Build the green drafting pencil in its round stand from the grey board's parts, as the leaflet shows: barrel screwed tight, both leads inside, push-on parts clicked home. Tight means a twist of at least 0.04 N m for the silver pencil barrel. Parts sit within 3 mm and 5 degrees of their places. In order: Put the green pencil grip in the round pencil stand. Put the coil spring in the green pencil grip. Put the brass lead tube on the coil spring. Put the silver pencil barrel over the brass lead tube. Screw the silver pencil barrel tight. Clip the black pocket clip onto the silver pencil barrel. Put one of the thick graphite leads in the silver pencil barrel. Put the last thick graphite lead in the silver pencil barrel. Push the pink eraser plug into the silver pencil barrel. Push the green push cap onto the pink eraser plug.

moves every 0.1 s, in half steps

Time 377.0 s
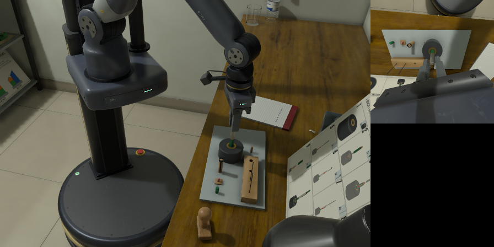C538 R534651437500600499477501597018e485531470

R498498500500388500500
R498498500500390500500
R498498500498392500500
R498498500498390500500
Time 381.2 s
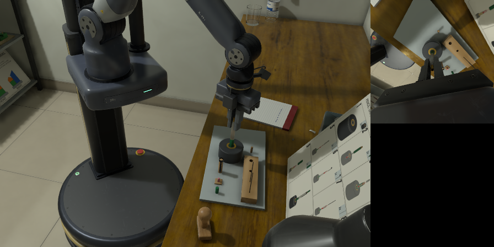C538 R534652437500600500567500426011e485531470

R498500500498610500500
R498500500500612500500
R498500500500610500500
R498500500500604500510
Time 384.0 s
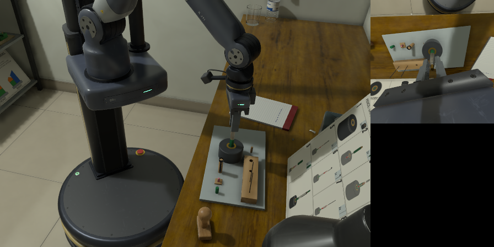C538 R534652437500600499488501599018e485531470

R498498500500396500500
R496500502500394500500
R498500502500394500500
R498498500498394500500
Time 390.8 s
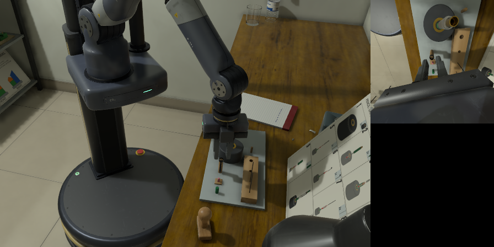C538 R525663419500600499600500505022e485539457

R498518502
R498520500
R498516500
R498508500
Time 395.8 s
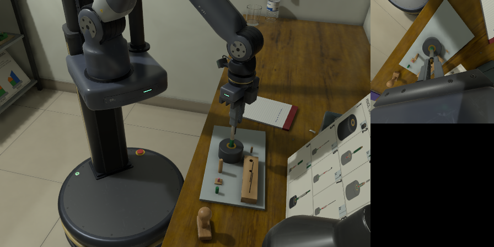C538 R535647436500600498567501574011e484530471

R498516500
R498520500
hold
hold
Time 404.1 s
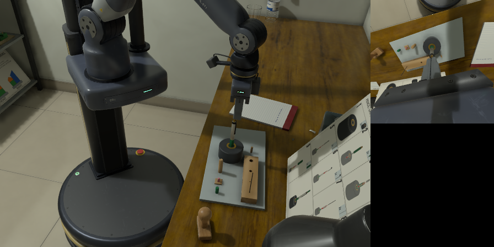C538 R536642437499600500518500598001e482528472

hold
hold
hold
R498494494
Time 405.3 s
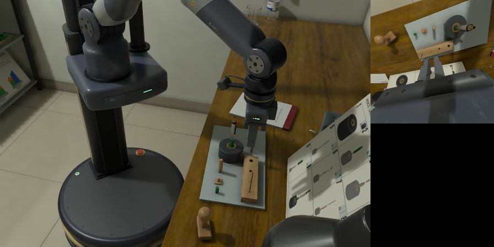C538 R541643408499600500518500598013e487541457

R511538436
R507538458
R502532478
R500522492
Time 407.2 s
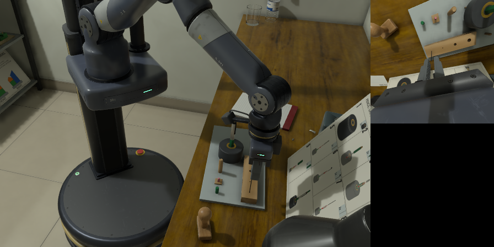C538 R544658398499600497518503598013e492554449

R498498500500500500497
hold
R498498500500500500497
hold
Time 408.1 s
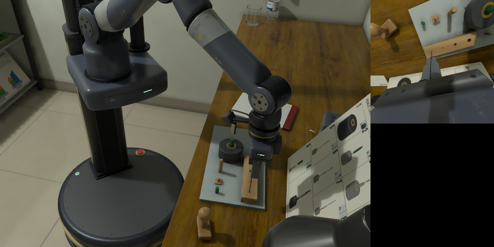C538 R544658398499600497518503598001e492554449

R498454502
R498426510
R496410520
R492406538
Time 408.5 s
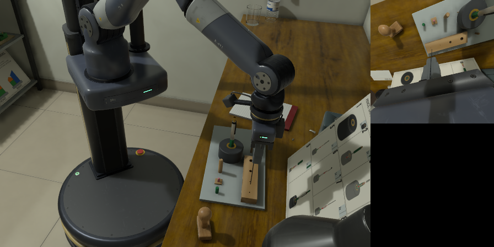C538 R543645400499600497518503598001e489546453

R487410556502500500500
R485420572
R483432582502500500500
R481442590
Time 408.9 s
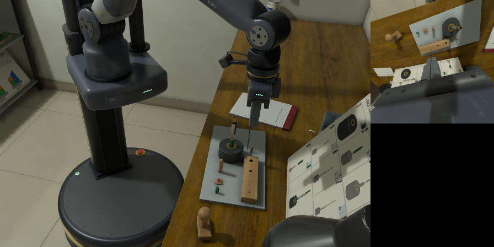C538 R541627414500600498518502598001e482532464

R481450592502500500500
R483464586
R485476576
R489492556502500500500
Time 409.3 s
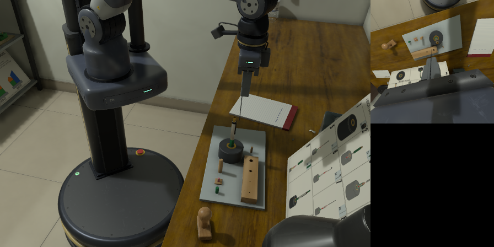C538 R537619432500600498518502598001e474522476

R492502536
R494504516
R498500506
hold
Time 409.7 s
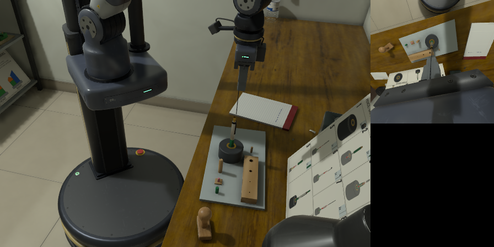C538 R536620437500600499518501598001e473521478

R498500500
hold
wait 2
R496504500
R494510498502500502500
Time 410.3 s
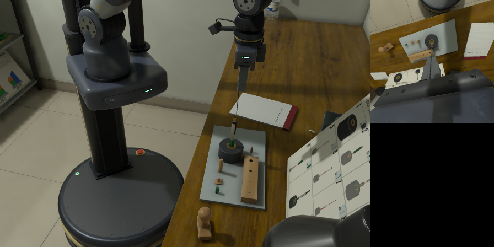C538 R536620437500600499518501598001e473521478

R494512498
R496510500
R496510500
R498512500
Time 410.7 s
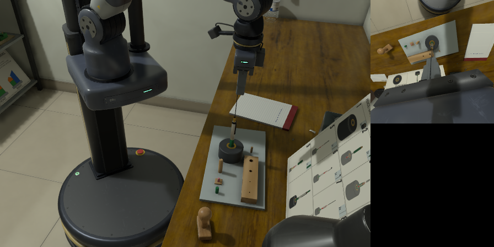C538 R536623437499600500518500598001e474522477

R498514500
R498514500
R498508500
hold
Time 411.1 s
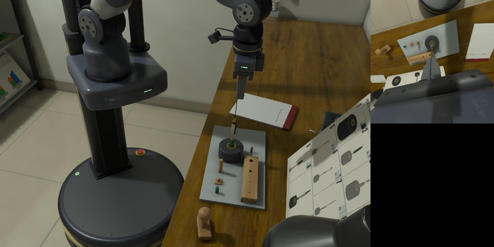C538 R536626437499600500518500598001e476523476

hold
R496518502
R496536502
R498550500
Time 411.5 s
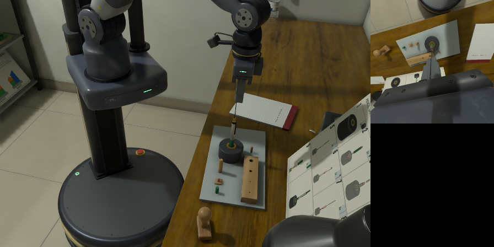C538 R535630437499600500518500598001e477524476

R500556498
R498554500
R498544500
R498524500
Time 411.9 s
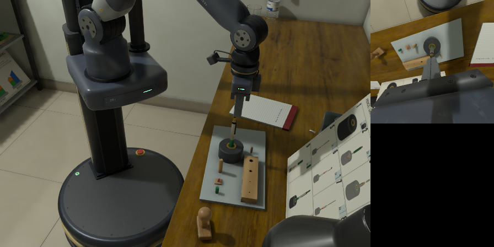C538 R535641437498600500518500598000e482528472

hold
hold
hold
R498498500500500500512
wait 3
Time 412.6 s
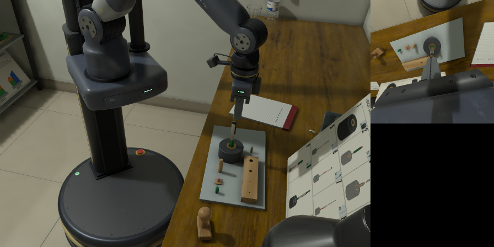C538 R536642437499600500518500598001e482528472

hold
hold
hold
hold
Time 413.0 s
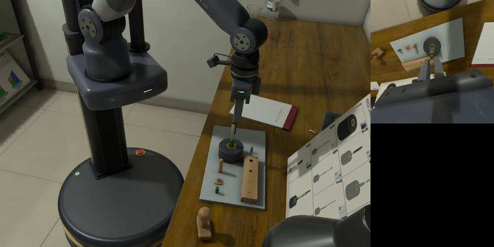C538 R536642437499600500518500598013e482528472

R496492498
R492480490
R484484470
R475506444500500498503
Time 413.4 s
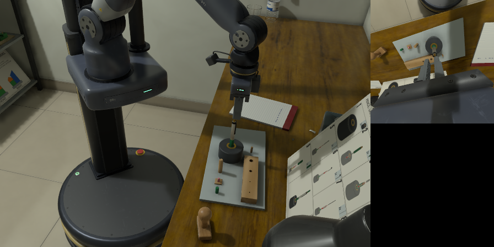C538 R534640434499600500518500598013e481528471

R467534428
R465556424
R469570430
R473580442
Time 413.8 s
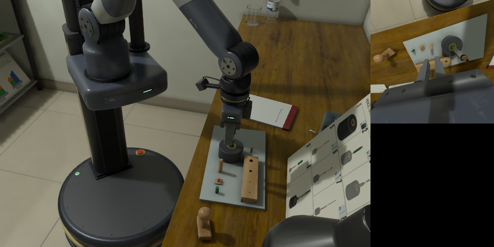C538 R528651418499600500518500598016e482535460

R479584456498500498500
R484580470
R492564484
R496546494
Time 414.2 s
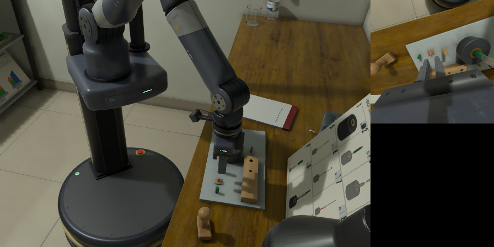C538 R525668411500600500518500598016e486545451

R496528498
hold
hold
R498498502
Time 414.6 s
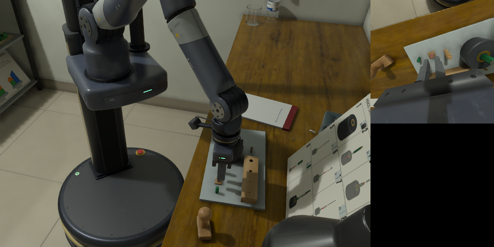C538 R525672410500600500518500598016e487547449

hold
hold
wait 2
R498508502
R498516502498500500500
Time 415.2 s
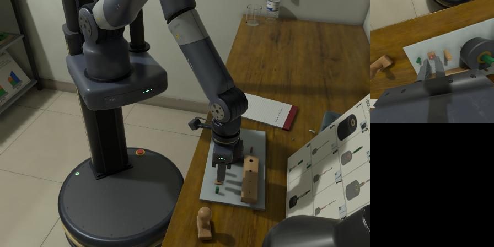C538 R525673410500600500518500598016e487548449

R498520500
R498518500
R498510500
hold
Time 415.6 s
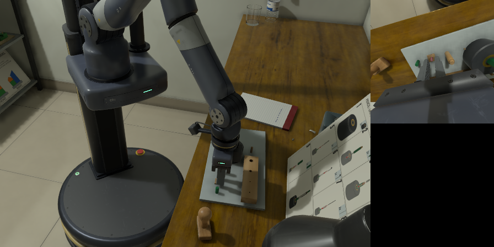C538 R525676410500600499518501598016e488550448

hold
R498498502500500500484
hold
hold
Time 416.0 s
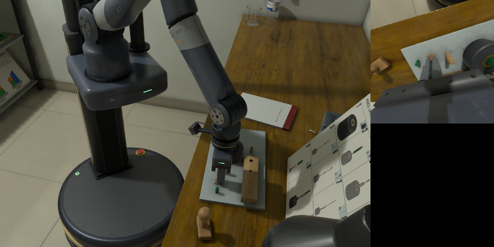C538 R525676410500600499518501598004e488550448

hold
hold
hold
R500478500
R500454502
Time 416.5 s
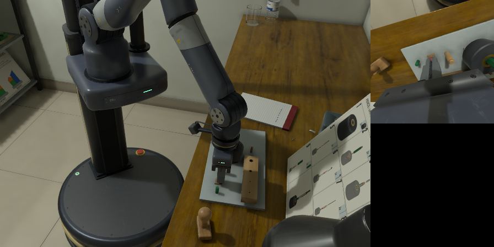C538 R525676410500600499518501598004e488549449

R502424512
R508406524
R516400538
R519406552
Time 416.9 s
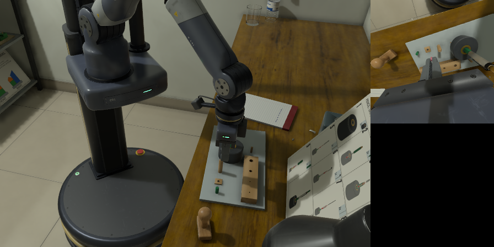C538 R527656415500600499518501598004e483537457

R525416562
R529422570
R529440568
R527454564
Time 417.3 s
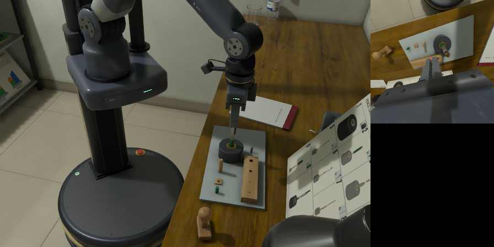C538 R533640429500600498518502598004e480528469

R519476550
R512494532
R506502516
hold
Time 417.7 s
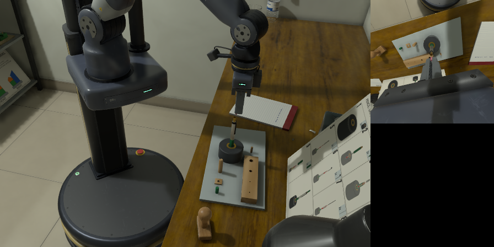C538 R536638437500600499518501598004e480526474

hold
hold
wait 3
R494504502
R490510502
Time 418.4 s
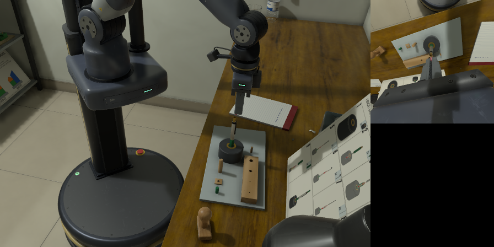C538 R536638437500600499518501598004e480526474

R492510500
R496508500
R498506500
R498506500
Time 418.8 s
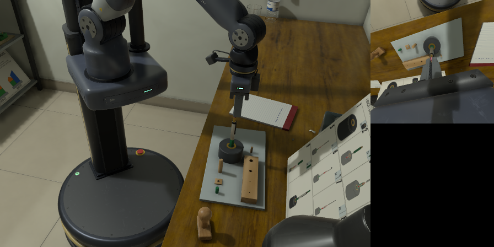C538 R535640437500600499518501598004e481527473

R498508500
R498508500
R498508500
R498508500
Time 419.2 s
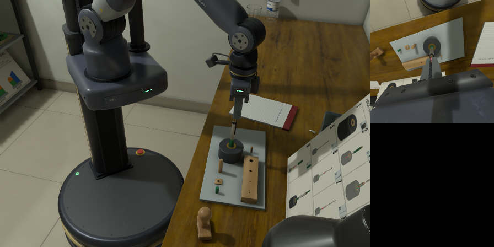C538 R535642437500600499518501598004e482528473

R498508500
R498512500
hold
hold
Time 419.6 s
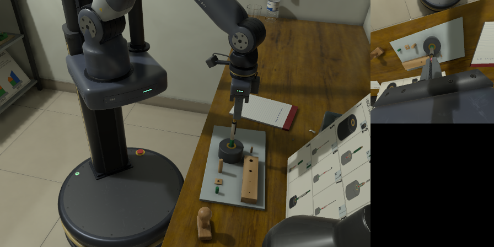C538 R535642437500600499518501598004e482528472

R496506502
R496502502500500500511
R498500502
hold
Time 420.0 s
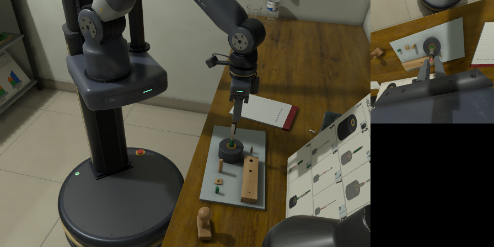C538 R535642437500600499518501598015e482528473

R498498500
R496496500500500498504
R496482498
R496470494500504500500
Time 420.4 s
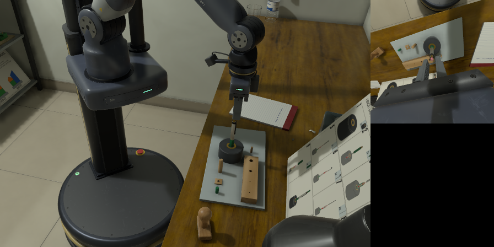C538 R535640437500600499518501598019e481527473

R490472476500514500500
R481486454502522500500
R473506436502528500500
R471524426500534500500
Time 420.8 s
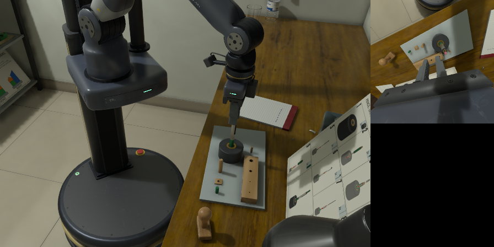C538 R531639426500600500535500594019e479527469

R471536428498534500500
R471544430500534500500
R473550434500534500500
R475556438498536500500
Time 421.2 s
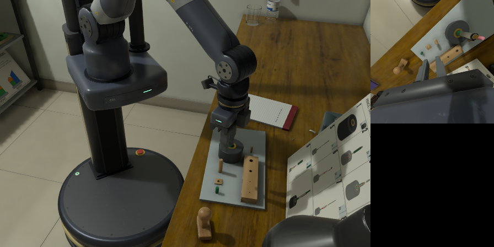C538 R526649411500600500558500581019e480534458

R477564444498536500500
R483568454498534498500
R486568466500530498500
R488562478500528500500
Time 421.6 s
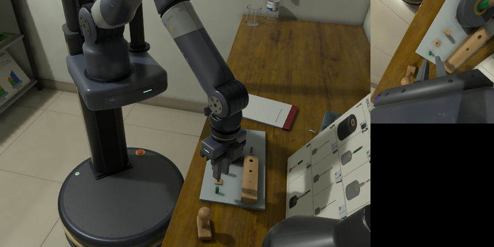C538 R523664401500600500576500564019e483545448

R494548490498520500500
R496532496498514500500
R498516498
R498504500
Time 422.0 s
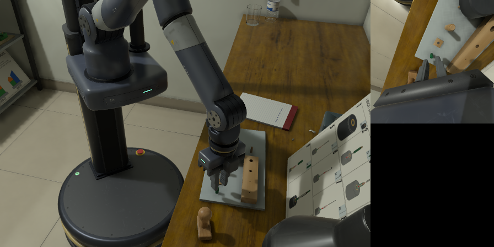C538 R522671400500600499582501557019e485550445

hold
hold
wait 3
R498508502
R498518500
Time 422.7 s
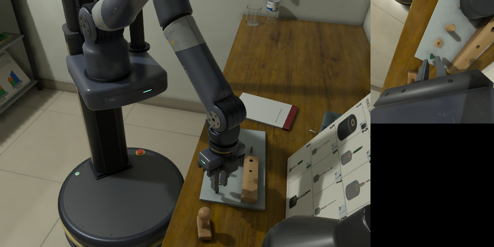C538 R522672400500600499582501558019e485550445

R498524500
R498522500
R498516502
R498508500
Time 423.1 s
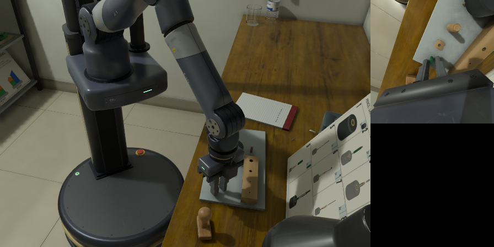C538 R522676400500600499582501558019e486553443

hold
R498500500
R498498502500500500481
hold
hold
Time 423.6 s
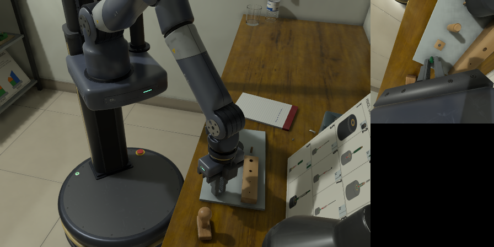C538 R522676400500600499582501558009e486554443

hold
hold
hold
R498482502
R500462502500498500500
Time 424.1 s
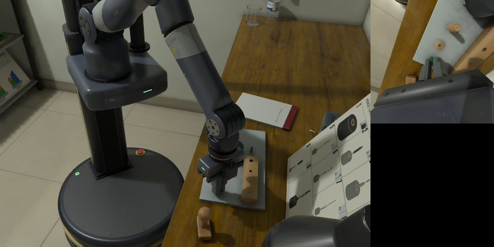C538 R522675400500600499582501558008e486553443

R502438508500486500500
R504424516500474500500
R508418530500466500500
R513422540500466500500
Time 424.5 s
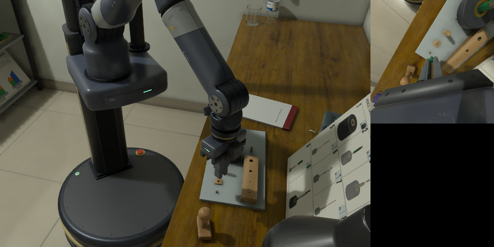C538 R523661404500600499571501570008e483543450

R517428550500466500500
R519432556502466500500
R521438562502466500500
R523444566500466500500
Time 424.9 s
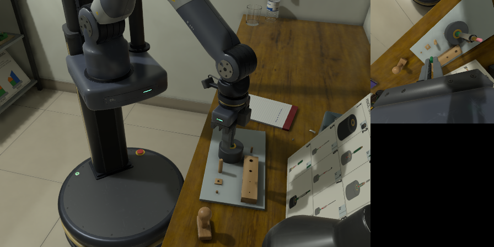C538 R528646415500600499551501586008e480533460

R525450570500464500500
R525454572500466500500
R523464566502470500500
R519474560502474500500
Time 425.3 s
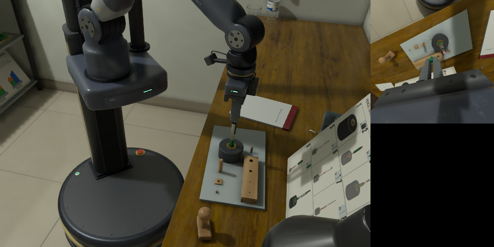C538 R533637430500600499528501596008e479527471

R515488544500480500500
R510500530500486500500
R504502514
hold
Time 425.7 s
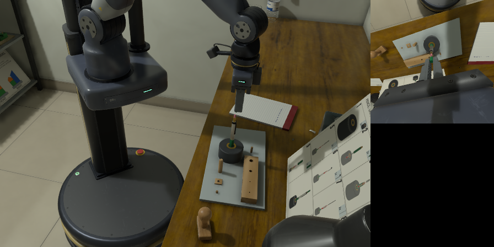C538 R536636437500600499518501598008e479525474

hold
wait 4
R496504500
R494510500
R494512500
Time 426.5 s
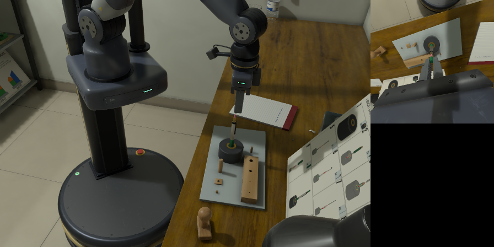C538 R536637437500600499518501598008e479526474

R496512500
R498512500
R498512500
R498512500
